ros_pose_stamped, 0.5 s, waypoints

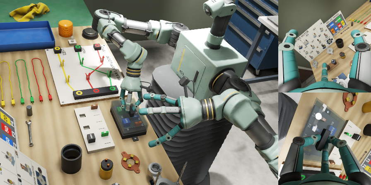R 392 25 84, 17 37 -91, 98 -10 14, 7, tips 0 -19 145, 4 6 146, -5 5 146. L 509 319 368, 84 -42 -35, -43 -90 6, 142, tips 0 82 147, 71 -41 147, -71 -41 147. Base. Camera 886 800 971, -43 -63 -65, -88 44 16
right_pose: {position: {x: 0.3921, y: 0.0252, z: 0.0838}, orientation: {x: -0.716, y: -0.666, z: -0.195, w: 0.080}}
right_gripper: {position: 0.0066}
right_thumb: {thumb_x: 0.0000, thumb_y: -0.0193, thumb_z: 0.1450}
right_index: {index_x: 0.0041, index_y: 0.0057, index_z: 0.1462}
right_middle: {middle_x: -0.0051, middle_y: 0.0054, middle_z: 0.1456}
left_pose: {position: {x: 0.5093, y: 0.3191, z: 0.3681}, orientation: {x: 0.804, y: -0.167, z: 0.551, w: 0.149}}
left_gripper: {position: 0.1421}
left_thumb: {thumb_x: 0.0000, thumb_y: 0.0820, thumb_z: 0.1466}
left_index: {index_x: 0.0711, index_y: -0.0410, index_z: 0.1465}
left_middle: {middle_x: -0.0711, middle_y: -0.0411, middle_z: 0.1465}
base: {forward: 0.0000, left: 0.0000, turn_left: 0.000}

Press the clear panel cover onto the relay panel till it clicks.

right_pose: {position: {x: 0.3934, y: 0.0249, z: 0.0860}, orientation: {x: -0.718, y: -0.666, z: -0.189, w: 0.077}}
right_gripper: {position: 0.0171}
right_thumb: {thumb_x: 0.0000, thumb_y: -0.0272, thumb_z: 0.1452}
right_index: {index_x: 0.0119, index_y: 0.0097, index_z: 0.1467}
right_middle: {middle_x: -0.0132, middle_y: 0.0094, middle_z: 0.1461}
left_pose: {position: {x: 0.5113, y: 0.3195, z: 0.3674}, orientation: {x: 0.804, y: -0.167, z: 0.550, w: 0.149}}
base: {forward: 0.0000, left: 0.0001, turn_left: 0.000}
